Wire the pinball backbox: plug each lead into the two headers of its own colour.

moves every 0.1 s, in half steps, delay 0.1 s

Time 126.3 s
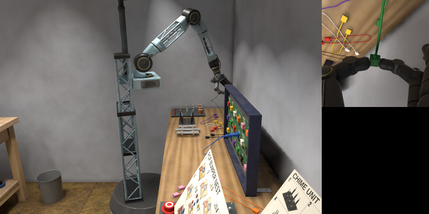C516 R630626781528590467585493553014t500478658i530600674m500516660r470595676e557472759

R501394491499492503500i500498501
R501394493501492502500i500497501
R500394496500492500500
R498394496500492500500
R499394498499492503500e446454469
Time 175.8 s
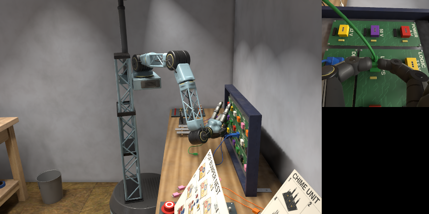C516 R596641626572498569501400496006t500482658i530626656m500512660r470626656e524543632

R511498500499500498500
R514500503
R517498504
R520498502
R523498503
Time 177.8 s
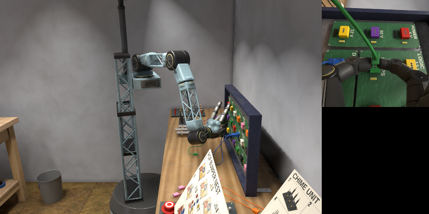C516 R593642626573497569499400497006t500483657i530626656m500512660r470622659e523542631

hold
R498500501
hold
hold
hold
R501500508498500505500
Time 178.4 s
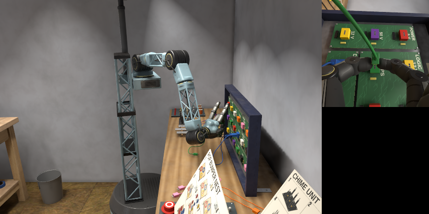C516 R592641626572497569499400497006t500483657i530626656m500512660r470623659e523542631

R502502514498502512500
R503500518499502513500
R503500518501502513500
R505498511499500509500
R502500506500500504500
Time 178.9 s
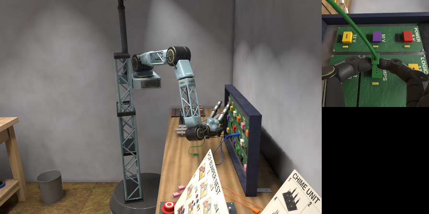C516 R593642630573504568509400497006t500483657i530626656m500512660r470623659e526536633

hold
hold
R498498479491504499500
R500496463483506501500
R501496467487506499500
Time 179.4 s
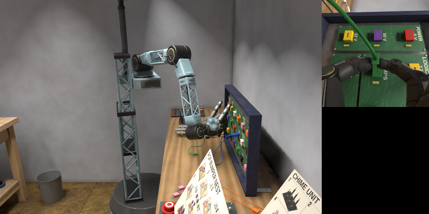C516 R593642626575509566509400502006t500483657i530626656m500512660r470623659e525534634

R505498487
R513502499500502494500
R515502500498500490500
R513502501498500490500
R511502500500500494500
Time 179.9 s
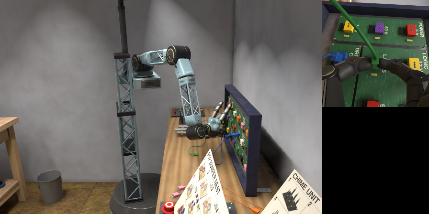C516 R595642624576507565504400505006t500483657i530626656m500512660r470623659e525536633

R509500501
R507500501
R507498501
R507500501
hold
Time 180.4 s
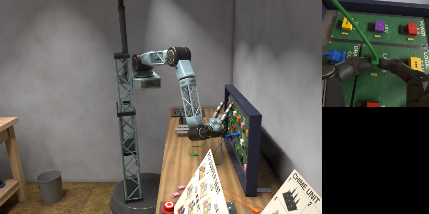C516 R597642624576505565503400505006t500483657i530626656m500512660r470623659e526537633

hold
hold
R496500500
R489502500
R480502500e486498493
R475500502
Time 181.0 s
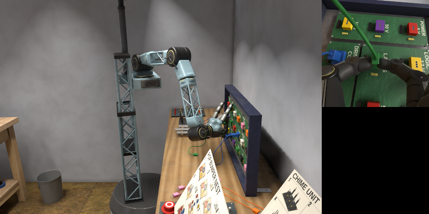C516 R596643624576506565503400505006t500483657i530626656m500512660r470623659e525537633

R470498502
R473498503500498500500
R481500501
hold
hold
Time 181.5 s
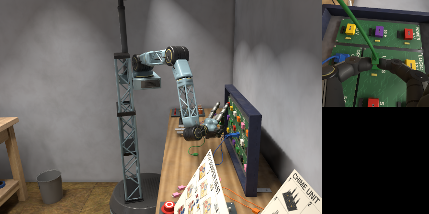C516 R590642625576505565503400505006t500483657i530626656m500512660r470623659e522536632

hold
R507498501503504497500
R514498503507510495500
R521496504512516493500
R526494504513520490500
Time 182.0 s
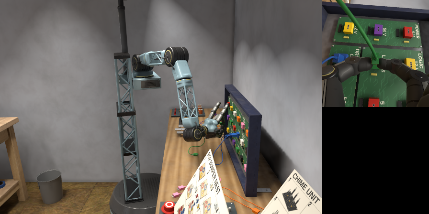C516 R593642625579500561500400501006t500483657i530626656m500512660r470623659e521538631

R525496503511516491500
R520498500
R514498498501504497500
R511498500
R505500502
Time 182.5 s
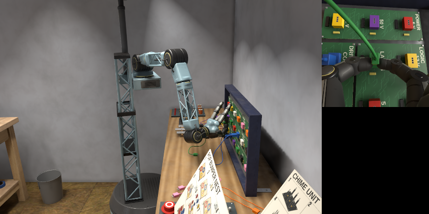C516 R598641625584494554495400496006t500483657i530626656m500512660r470623659e521540630

R503500501
hold
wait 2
R502500499
R502498499
R504498498
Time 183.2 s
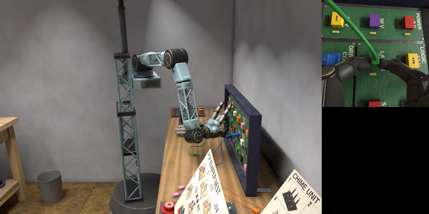C516 R599641625584494554495400496006t500483657i530626656m500512660r470623659e521540630

R504498500
R506500500
R507500501
R509500501
R511500500
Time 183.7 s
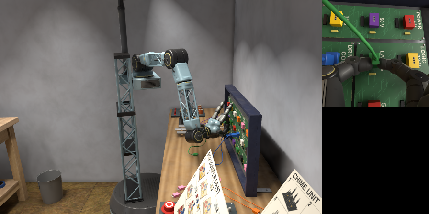C516 R599641625584494554495400496006t500483657i530626656m500512660r470623659e522540631

hold
R500500500
hold
R500500500
hold
hold
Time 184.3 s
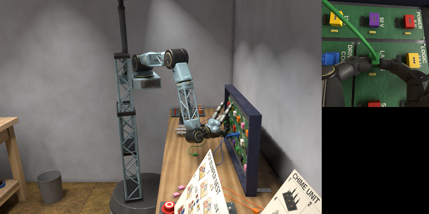C516 R600641625584494554495400496006t500483657i530626656m500512660r470623659e522540631

hold
R503500501
R504500500
R507500501
R509500501
R509500501
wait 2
R511500500
R513500501
R515500500
R516500502
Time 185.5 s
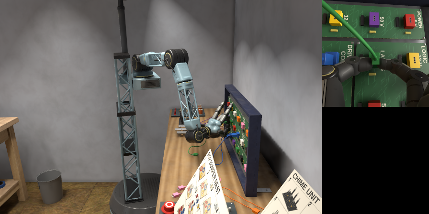C516 R600641625584494554495400496006t500483657i530626656m500512660r470623658e522540631

hold
hold
R505500502t500512493m500479489r500502498
R500500500t500499500m500499500r500501500
R498500501
R498500501t500499500m500500499r500501499
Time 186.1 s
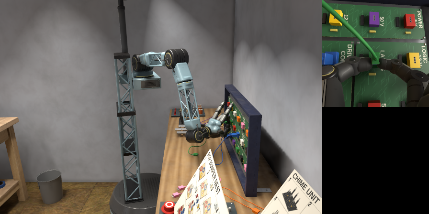C516 R600641624584494554495400496009t500482658i530626656m500514661r470623659e522540631

R496500502m500500499r500500501
R490500502t500499500r500501500
R485500506t500495500m500504500
R483500507t500492500i500499501m500509499r500501499
Rt500492500
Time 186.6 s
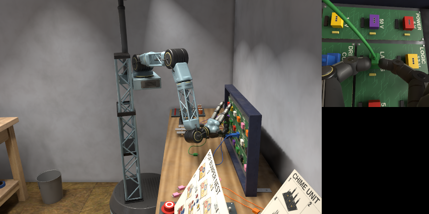C516 R597641626584494554495400496017t500477658i530626656m500518661r470623658e521539631

Rt500497500m500505500
R500498500t500501500m500501500
Rm500499500
hold
hold
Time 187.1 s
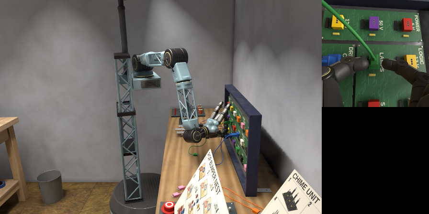C516 R597641625584494554495400496023t500476658i530625656m500522660r470624657e521539630

R500502500
Rt500501500
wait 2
Rt500503500m500497500
Rt500505500m500495500
Rm500495500
Rt500504500m500495500
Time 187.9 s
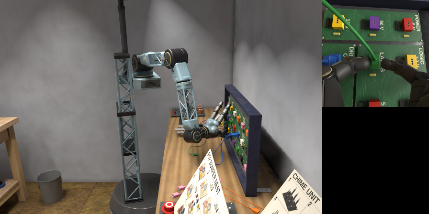C516 R597641625584494554495400496017t500479658i530625656m500519660r470624657e521539630

Rt500503500m500495500
Rt500503500m500495500
Rt500499500m500499500
Rt500507495i500496504m500487492r500497503
R501500502t500516490i500493506m500474482r500494505
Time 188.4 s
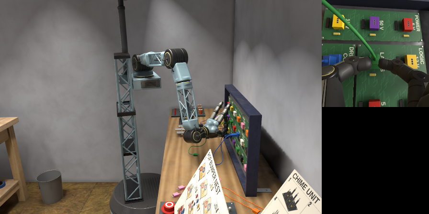C516 R597641625584494554495400496010t500481658i530625656m500515661r470624657e521539630

Rt500522485i500493506m500467474r500493506
Ri500492506r500492506
Rt500522486i500492506m500466475r500492506
Ri500492506r500492506
Ri500492505r500492505
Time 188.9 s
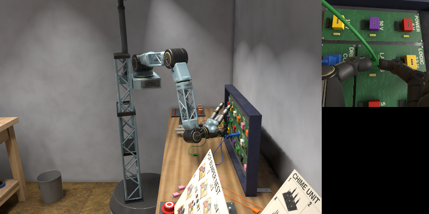C516 R597641626584494554495400496006t500484657i530614666m500513659r470614666e521539630

Ri500492505m500466474r500492505
Ri500516487r500516487
Ri500518486
hold
hold
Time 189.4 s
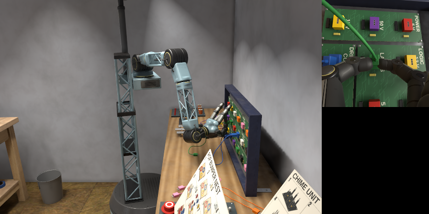C516 R597641626584494554495400496006t500484657i530622659m500513659r470623659e521539630

hold
Ri500501499
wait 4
R506500500
R509500501
R513500501
R516500502
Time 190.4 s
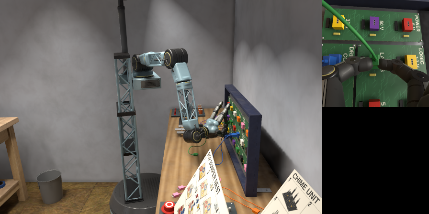C516 R597641625584494554495400496006t500484657i530626655m500513659r470626656e521539630

R519500503
R520500502
R521500504
R523498503
hold
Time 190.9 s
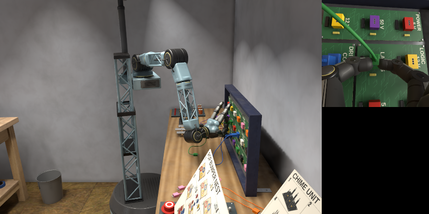C516 R598641625584494554495400496006t500484656i530626655m500514659r470626656e522540631

hold
hold
R515500505
R515500505t500516490m500472482
R508500503t500506497m500489495
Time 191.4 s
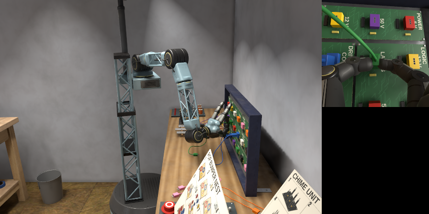C516 R599641625584494554495400496006t500484656i530626655m500514659r470626656e522540631

R503500501t500499500m500499500
R501500502m500500501
R501500502t500499500m500500501
R498500501t500499500m500500499
R488500498t500497500m500502499
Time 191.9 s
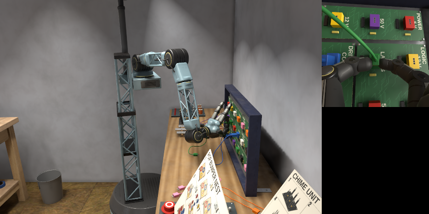C516 R599641625584494554495400496010t500482657i530626655m500515660r470626656e522540631

R469500494t500492501m500507499
R446500486499500503500t500489501i500499501m500511500r500499501
R426498479494496507500t500492501m500509500
R416496475488492512500t500496501m500504501
R407492470476486521500i500499501e481444501
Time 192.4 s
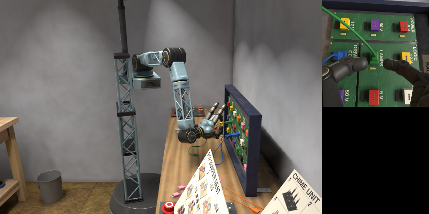C516 R584641621583500556500400500030t500472657i530625656m500526660r470625656e517536629

R398490465467480529500
R392484459459476532500
R390486460457476531500
R392488459454476530500
R393492463451476527500
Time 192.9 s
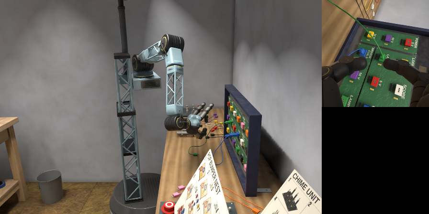C516 R557640612568539562521409535030t500472658i530625657m500525660r470625657e517517634

R409510473449476524500e514436533
R425534488448476522500
R448566507449478517500
R469590524448478515500
R480606535446478512500
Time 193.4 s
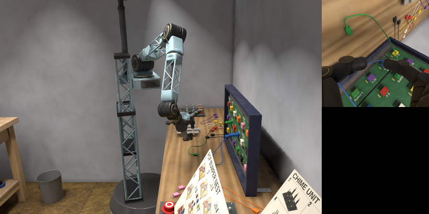C516 R539652610548573548523437574030t500472658i530625657m500525660r470625657e523506642

R486608534445478508500
R493600529443478504500e519496514
R502586521444480502500e490490498
R512564512452482499500e476490490
R516546506459484496500
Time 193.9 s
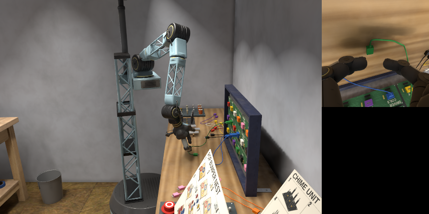C516 R539675615541590517508477597030t500472658i530624657m500525660r470625657e524506643

R516530502468488496500
R510518502480494498500
R505508502
R502504499497500499500
hold
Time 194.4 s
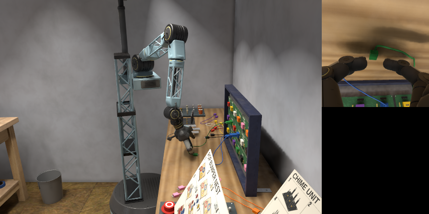C516 R541680615542590506502493600030t500472658i530624657m500525660r470625657e522506642

hold
R505506502500506500500
R512514502498514501500
R516522502498520501500
R516526502500520500500
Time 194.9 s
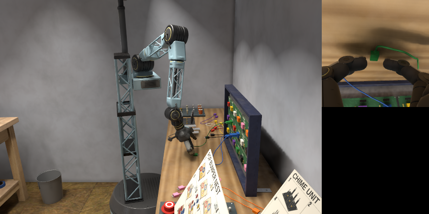C516 R543683615542591501510494599030t500472658i530624657m500525660r470625657e524508641

R513524501500512500500
R508522499
R506516500
R504512498
R502504499
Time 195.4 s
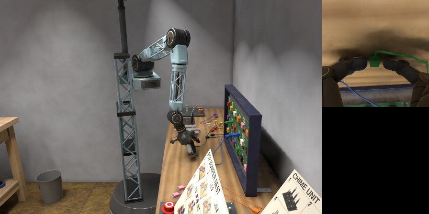C516 R546688615542591499515494599030t500472658i530624657m500525660r470625657e526513641

hold
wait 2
Rt500504500m500496500
R500502500t500505500m500495500
Rt500505500m500495500
Rt500504500m500495500
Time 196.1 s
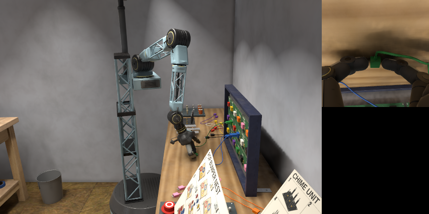C516 R546688615542591499515494599021t500476658i530624657m500521660r470625657e526513641

Rm500495500
Rt500503500m500495500
Rt500499500m500498499
Rt500501499i500496504m500496498r500496503
Ri500493506m500496497r500493506
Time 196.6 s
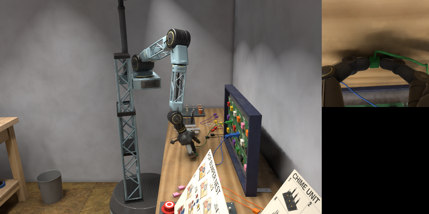C516 R546688615542591499515494599017t500477658i530624657m500518660r470624657e526513641

Rt500503499i500493506m500495498r500493506
Rt500502499i500492506m500496498r500492506
Rt500503499i500492506r500492506
Rm500495498r500492506
R499502498497500499500i500492506r500492505
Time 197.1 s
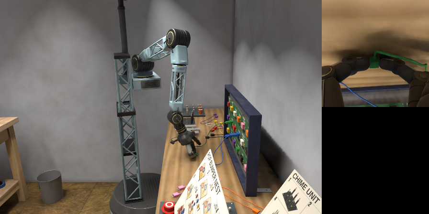C516 R545688615542591500515493599016t500478657i530620661m500517660r470613667e526513640

Rr500492505e496502495
hold
Rr500494503
hold
R502500499t500507497i500492506m500490495r500499501
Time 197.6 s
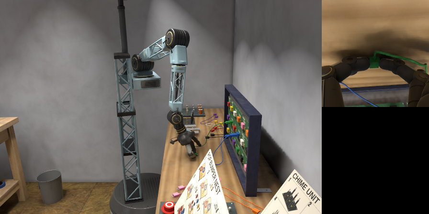C516 R545688615543590500516492598016t500478658i530619661m500517660r470602672e524513640

R500494500t500512494m500482490
R499484498t500515492m500477486r500498501
R497468493i500492506
R506454478t500515492i500492505m500477486r500496502
R518446455499498498500t500512494i500492505m500481490r500494503
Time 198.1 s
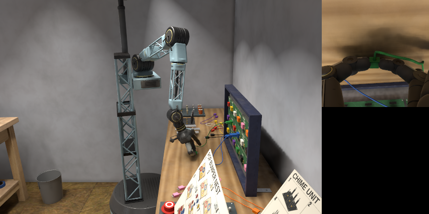C516 R545682613543590499516494599013t500479657i530610668m500516659r470600674e524508641

R535446433t500508496i500492505m500487494r500492503
R546448418500496500500t500507497i500492505m500489495r500494502
R553448410499496498500i500492505r500497501
R555450409499496498500i500494503
R560456416501496497500t500508496i500497501m500487494r500501500
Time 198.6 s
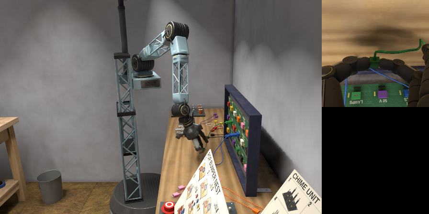C516 R556669593544590500513493599014t500479658i530599675m500516660r470593677e525503645

R573464432501496497500t500507497m500489495
R586476451499496498500i500498500
R599486473499496498500t500508496i500497501m500487493
R594496486
R582498494499498498500m500486493e529522512
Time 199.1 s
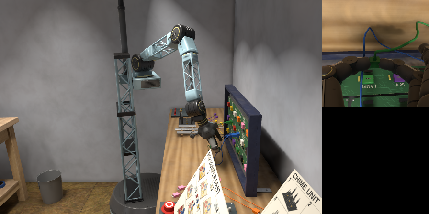C516 R578663582545589503509492599014t500479658i530595676m500516660r470594677e536509649

R557500496
R532498498498498496500t500507497m500487494
R515498500
hold
hold
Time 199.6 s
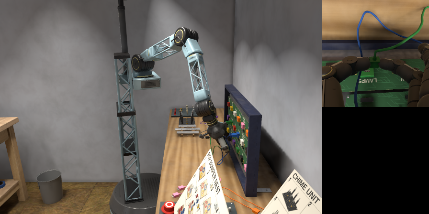C516 R586663581546589503507493599014t500479658i530595676m500516660r470594677e538512650

hold
Ri500514493r500514493
Ri500514492r500514492
Ri500514492r500514492
R500500500i500514491r500514491
Ri500513490r500513491
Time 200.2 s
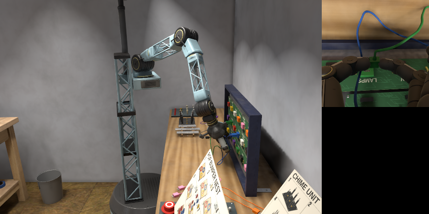C516 R586663581546589503507493599014t500479658i530611667m500516660r470610668e538512650

Ri500513490r500513490
Ri500510491r500511491
Ri500505496
hold
hold
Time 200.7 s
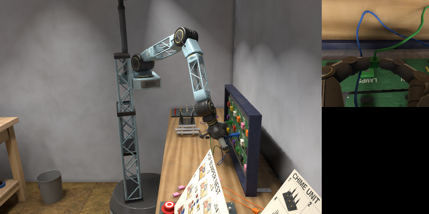C516 R586664581546589503507493599014t500479658i530624657m500516660r470626655e538512650

R504500490503498501500
R509500481503498503500
R515500479504496505500
R515500483
R514498487
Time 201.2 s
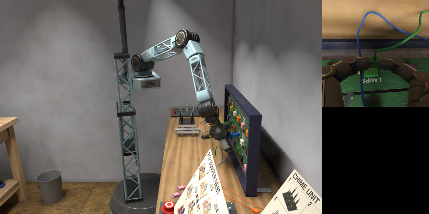C516 R589663577544590506505490599014t500479658i530624657m500516660r470626655e541516649

R515500494
R514500498
R513500501500500500500
R509498501
R509500501
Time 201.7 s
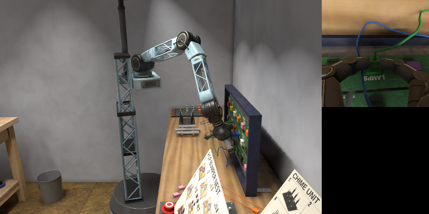C516 R592664576544590507506490599014t500479658i530624657m500516660r470626655e542518650

R511500500
R511502500
hold
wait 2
Rt500505498i500498502m500492496r500497503
Rt500510495i500495505m500484491r500494506
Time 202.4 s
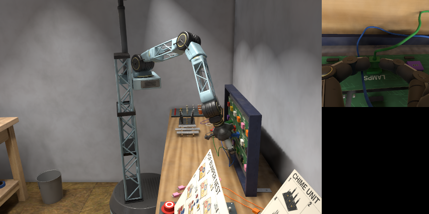C516 R592664576544590506506490599014t500479658i530624657m500516660r470626655e542519650

Rt500516491i500493506m500475484r500492507
Rt500521488i500492506m500468478r500492507
Rt500522486i500492506m500466475r500492506
Rt500523486i500492506m500465474r500492506
Ri500492505r500492506
